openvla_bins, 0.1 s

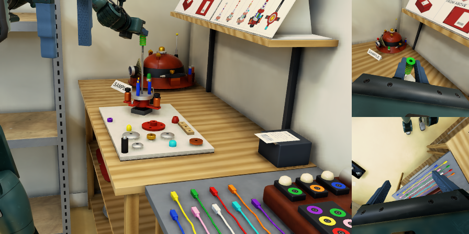R -163 -112 611, -4 95 32, 20 -31 93, 110. L -126 -311 1475, 43 8 90, 88 19 -43, 23. Base. Camera 1273, 4 -95 -32

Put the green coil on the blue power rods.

128 128 128 128 128 128 255 128 128 128 128 128 128 29 128 128 128
